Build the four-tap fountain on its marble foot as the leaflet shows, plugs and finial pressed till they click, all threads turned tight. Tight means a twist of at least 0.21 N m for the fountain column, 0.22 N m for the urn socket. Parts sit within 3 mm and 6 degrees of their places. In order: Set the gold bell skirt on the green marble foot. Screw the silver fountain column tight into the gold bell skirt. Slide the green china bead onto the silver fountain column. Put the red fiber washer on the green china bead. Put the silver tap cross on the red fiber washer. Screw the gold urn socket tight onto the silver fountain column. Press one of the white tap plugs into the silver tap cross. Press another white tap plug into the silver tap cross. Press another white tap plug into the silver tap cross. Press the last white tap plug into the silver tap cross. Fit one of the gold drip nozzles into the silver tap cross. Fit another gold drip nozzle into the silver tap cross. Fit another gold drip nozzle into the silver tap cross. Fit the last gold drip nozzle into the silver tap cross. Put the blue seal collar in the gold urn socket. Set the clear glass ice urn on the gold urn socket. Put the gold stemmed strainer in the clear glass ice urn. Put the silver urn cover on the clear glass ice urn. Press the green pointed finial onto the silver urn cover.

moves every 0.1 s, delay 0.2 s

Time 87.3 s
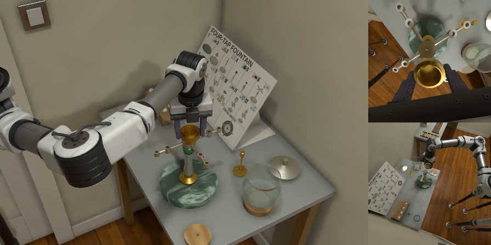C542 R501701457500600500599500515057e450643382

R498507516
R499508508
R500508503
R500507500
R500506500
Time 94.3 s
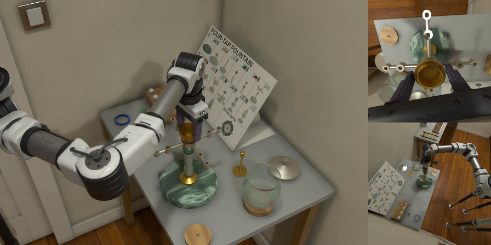C542 R501707465500600500438500579063e457659386

R500500500500501500496
hold
R501500499500500500496
hold
hold
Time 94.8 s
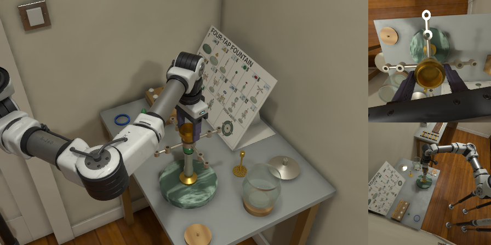C542 R500707465500600500439500579058e457659386

R501500499500524500500
R501500499500547499500
R501500499500556499500
R501500499500557500500
R501500499500557500500e499497499
R501500499499557500500
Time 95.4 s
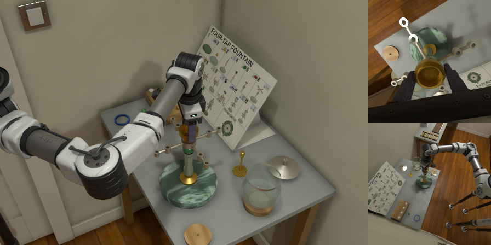C542 R500707465500600500488500599058e457657386

R501500499499558500500
R501500499500558500500
R501500499500557500500
R501500499499557500500
R501500499499557500500
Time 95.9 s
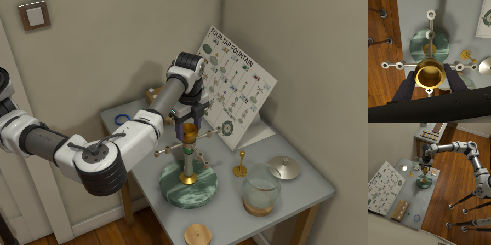C542 R500707465500600501581500559058e456655386

R501500499500557500500
R501500499500558500500e499495500
R500500499500558500500
R500500499500557500500
R500500499500557500500
